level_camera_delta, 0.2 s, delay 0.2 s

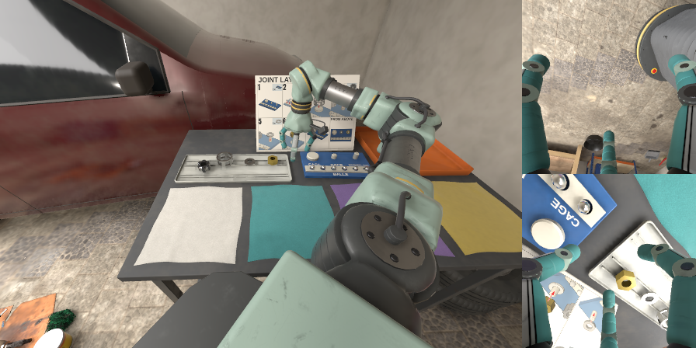R 123 402 572, 0 100 0, -96 0 -27, 78, tips 0 -47 147, 40 23 147, -41 23 146. L -488 317 -199, 0 100 0, 62 0 79, 142, tips 0 82 147, 71 -41 147, -71 -41 147. Base. Head -52 42. Camera 488, 0 67 74, 100 0 0

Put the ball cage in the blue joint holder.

R401501510501490500501t500500500i500500500m500500500 L500500500500500500500 B500500500
